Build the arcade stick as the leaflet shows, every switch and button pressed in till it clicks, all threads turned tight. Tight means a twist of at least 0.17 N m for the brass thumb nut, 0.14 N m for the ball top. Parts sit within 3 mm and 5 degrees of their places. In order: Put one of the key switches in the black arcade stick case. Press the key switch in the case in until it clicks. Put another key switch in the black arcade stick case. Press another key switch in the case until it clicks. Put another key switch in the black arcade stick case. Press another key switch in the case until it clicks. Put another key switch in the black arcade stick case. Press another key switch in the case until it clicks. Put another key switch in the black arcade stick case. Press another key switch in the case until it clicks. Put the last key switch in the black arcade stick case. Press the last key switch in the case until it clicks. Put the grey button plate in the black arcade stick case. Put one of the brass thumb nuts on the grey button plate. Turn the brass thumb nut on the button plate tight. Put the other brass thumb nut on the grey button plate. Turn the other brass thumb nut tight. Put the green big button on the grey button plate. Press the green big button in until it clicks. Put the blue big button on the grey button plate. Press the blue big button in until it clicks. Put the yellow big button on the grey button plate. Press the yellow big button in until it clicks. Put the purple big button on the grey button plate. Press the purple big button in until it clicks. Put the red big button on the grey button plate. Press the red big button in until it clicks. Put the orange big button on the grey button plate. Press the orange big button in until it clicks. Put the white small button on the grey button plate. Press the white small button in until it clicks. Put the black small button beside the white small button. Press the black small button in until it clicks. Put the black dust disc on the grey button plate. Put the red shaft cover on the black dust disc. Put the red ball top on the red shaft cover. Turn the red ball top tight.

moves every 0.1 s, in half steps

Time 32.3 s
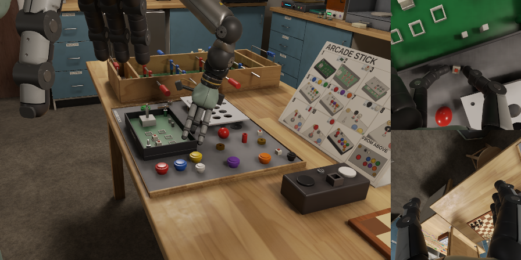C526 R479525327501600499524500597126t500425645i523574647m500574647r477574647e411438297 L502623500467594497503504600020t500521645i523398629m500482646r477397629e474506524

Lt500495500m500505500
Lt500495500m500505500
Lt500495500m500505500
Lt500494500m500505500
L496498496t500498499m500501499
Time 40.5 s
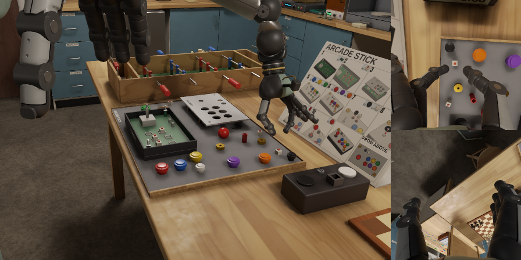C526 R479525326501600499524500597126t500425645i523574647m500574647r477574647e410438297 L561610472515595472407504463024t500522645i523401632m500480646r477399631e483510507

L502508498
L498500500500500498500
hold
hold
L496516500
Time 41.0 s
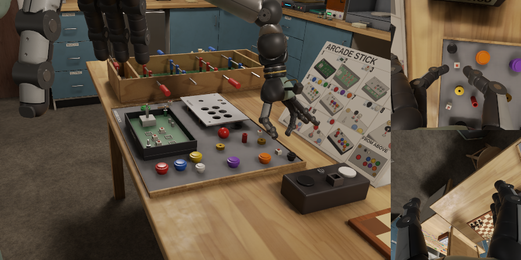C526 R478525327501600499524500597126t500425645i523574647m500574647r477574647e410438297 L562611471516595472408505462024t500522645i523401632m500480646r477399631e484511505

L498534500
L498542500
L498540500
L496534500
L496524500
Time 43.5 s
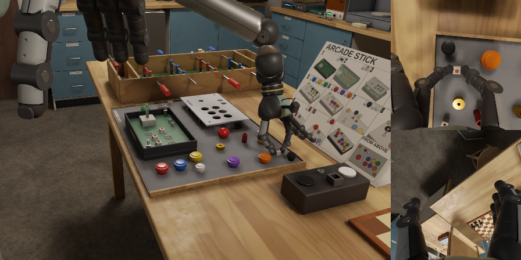C526 R478525326501600500524500597126t500425645i523574647m500574647r477574647e411438297 L561623471516595472408504462011t500517646i523401633m500488647r477400631e484518497

L496464502t500491496i500498499m500513494r500500499
L478442503t500489495i500502502m500518491r500504503
L453434507t500493497i500506504m500511495r500506505e477460587
L423448515t500493497i500507505m500512495r500506504
L399474516t500491497i500506505m500514494r500504503
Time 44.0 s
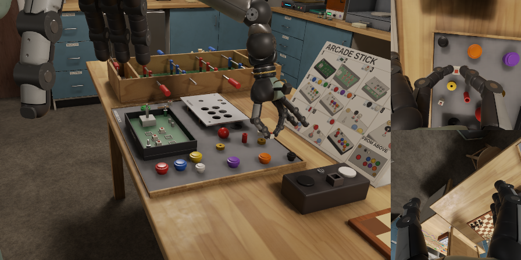C526 R479525326501600500524500597126t500425645i523574647m500574647r477574647e410438297 L553611473517595473408506461009t500516645i523406636m500489646r477407638e478510517

L389492517t500489496i500507504m500517493
L389498517498502502500t500488495i500507504m500519491r500505503
L391500515t500486494i500506504m500521489r500502501e446482565
L391500515t500488495i500507504m500518491e444480559
L391498517t500490496m500516493r500503502
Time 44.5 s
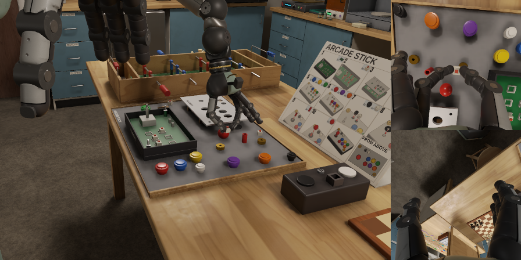C526 R479525327501600499524500597126t500425645i523574647m500574647r477574647e411438297 L524609478517595473408506462008t500515645i523415642m500489646r477412640e460506539

L391498517500502500500t500491497i500503502m500514494r500505503
L389500517t500493497i500503501m500511495
L391500517t500494498m500510496r500501501
L397498518i500501500r500501500
L405500516500502502500i500502501r500500499
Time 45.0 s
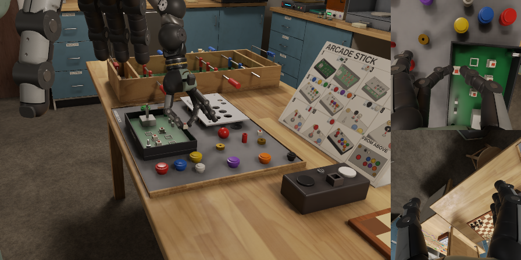C526 R478525327501600499524500597126t500425645i523574647m500574647r477574647e411438297 L495609483517595473407506463009t500516645i523420644m500489646r477415643e443501551

L433510510r500498499
L460520505r500502501
L480516501
Lr500500499
Lr500500499
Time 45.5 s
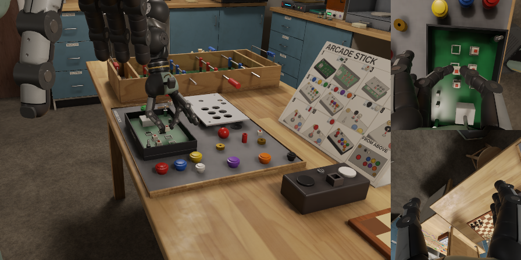C526 R479525327501600499524500597126t500425645i523574647m500574647r477574647e411438297 L485612484516595473407506464009t500516645i523422645m500489646r477418644e439499553

Lr500502501
Lr500505502
hold
L500498500
hold
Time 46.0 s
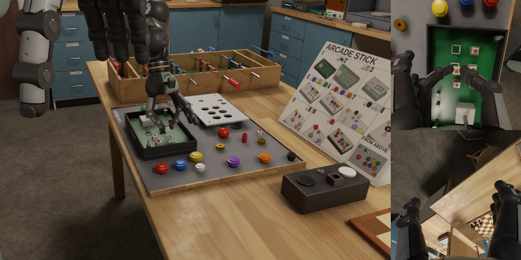C526 R478525327501600499524500597126t500425645i523574647m500574647r477574647e411438297 L485612484516595473407506464009t500516645i523422645m500489646r477422645e439499553

L500498500
hold
hold
hold
L500510500
L502522498498502500500
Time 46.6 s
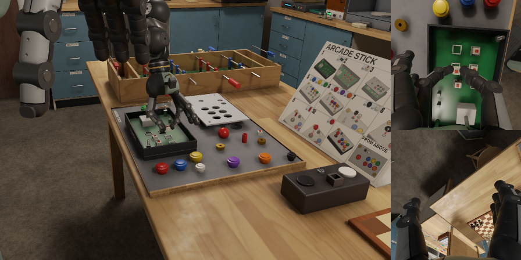C526 R478525327501600499524500597126t500425645i523574647m500574647r477574647e411438297 L486613485516595473407506464009t500516645i523422645m500489646r477422645e440500553

L500522498
L498516500
L496512502
L496508502
L498504502
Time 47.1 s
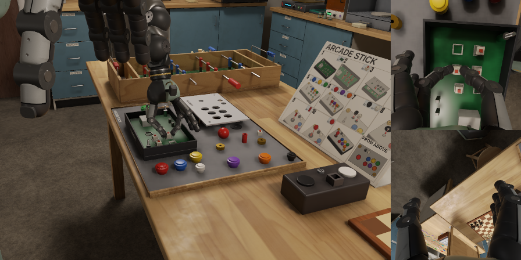C526 R479525327501600499524500597126t500425645i523574647m500574647r477574647e411438297 L486618485516595472407505465009t500516645i523422645m500489646r477422645e441502552

L498502500
hold
Lt500492497m500513494
Lt500490496m500516493
Lt500489495m500518491
Lt500491497m500514494
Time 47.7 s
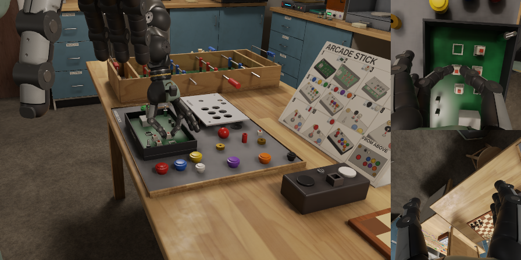C526 R479525327501600499524500597126t500425645i523574647m500574647r477574647e411438297 L486618485516595472407505465008t500516645i523422645m500489646r477422645e441502552

Lt500497499m500505498
L496498498t500501500m500499500
Lt500501500
L498498500t500501500
Lt500502500m500500499
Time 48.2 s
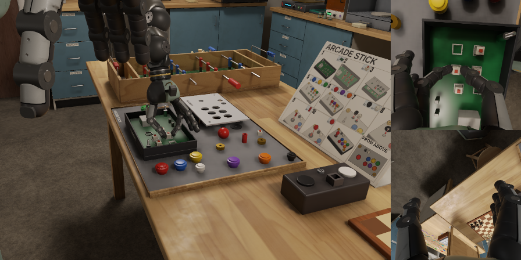C526 R479525327501600499524500597126t500425645i523574647m500574647r477574647e411438297 L486618485516595472407505465012t500517645i523422645m500487646r477422645e441502552

L498494500t500504500m500498500
L498484498t500505500m500496500
L500474500502500498500t500503500m500496500
L504474502504500492500t500501500i500489494m500496500r500489494
L508480502505500486500i500483490r500483491
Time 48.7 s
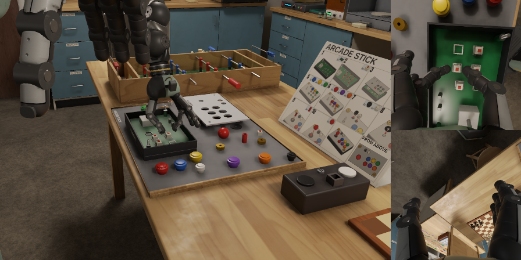C526 R479525327501600499524500597126t500425645i523574647m500574647r477574647e411438297 L487614485518595474407508465020t500521645i523420645m500483646r477420644e439500553

L512490505505500480500i500483489
L514496507507500480500i500487491r500487491
L508504504505500486500i500490492r500492493
L500510500r500493494
L496510500
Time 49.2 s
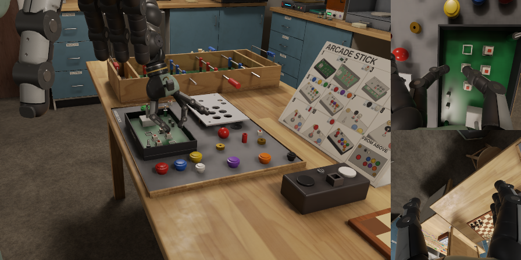C526 R478525327501600499524500597126t500425645i523574647m500574647r477574647e411438297 L490614486530593478408521466021t500521645i523400631m500481646r477400631e438500554

L496508500i500498498
L496512500
L496514500t500502501
L498516502
L500518502t500505502
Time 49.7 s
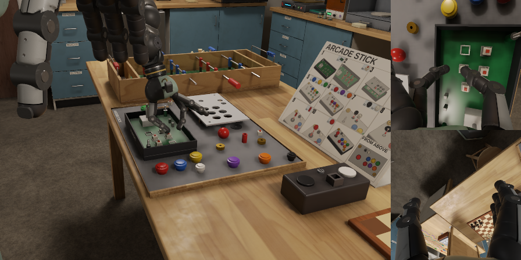C526 R478525326501600500524500597126t500425645i523574647m500574647r477574647e411438297 L489615486529593477408521466017t500517643i523398629m500481646r477398629e438500554

Lt500506503
Lt500507504
Lt500509504
L502514504t500510504
L502512504t500512505m500499501
L502500504t500513505
L502486502t500513505m500499500
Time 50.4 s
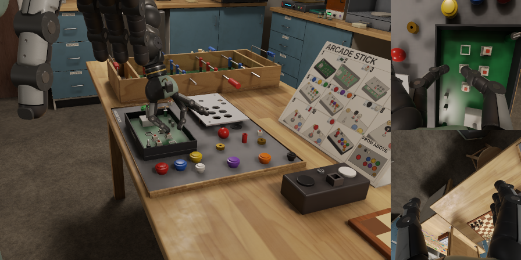C526 R478526326501600500524500597126t500425645i523574647m500574647r477574647e411438297 L489615486529593478408521466021t500519644i523398629m500481647r477398629e438500554

L504470502t500512504
L514458503502504500500t500505501
L538466508506528502500t500496498
L561484514510556507500t500493497
L587494518514574507500e568518466
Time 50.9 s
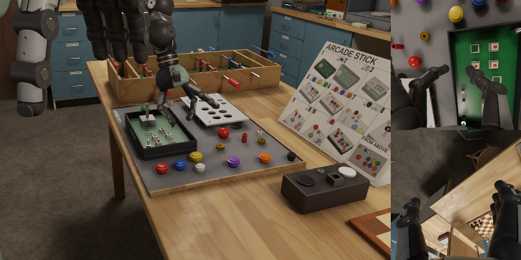C526 R478525327501600499524500597126t500425645i523574647m500574647r477574647e411438297 L497608488522594476403519487027t500526646i523398629m500480646r477398629e440499553

L603498521516580507500
L607496521518580503500
L601496518518580501500
L601496520518580499500
L601496520518580497500
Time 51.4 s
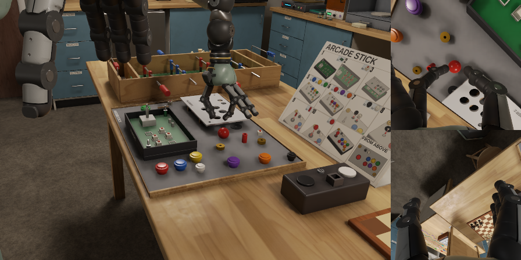C526 R479525327501600499524501597126t500425645i523574647m500574647r477574647e411438297 L524608494501598481420512559024t500522645i523398629m500480646r477398629e464504536

L603496519516582493500
L601498518515582489500
L593500520515576489500e567494388
L579502519513566489500e553496393
L555508513509544491500e531512414
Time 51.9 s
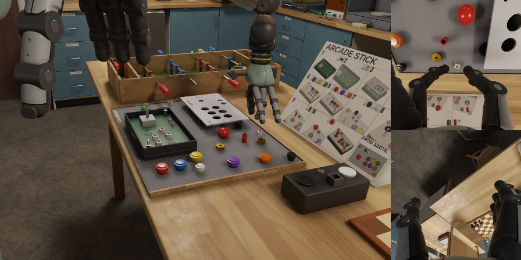C526 R479525326501600499524500597126t500425645i523574647m500574647r477574647e410438297 L550608499498600494479506598024t500522645i523398629m500480646r477398629e484503509

L526518508504522494500
L508514502502508496500
L500504502
hold
hold
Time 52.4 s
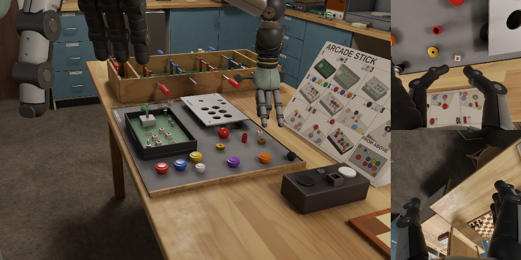C526 R478525327501600499524500597126t500425645i523574647m500574647r477574647e410438297 L554611500500600496490504599024t500522645i523398629m500480646r477398629e486506502

hold
hold
L494498500
hold
L494498500
hold
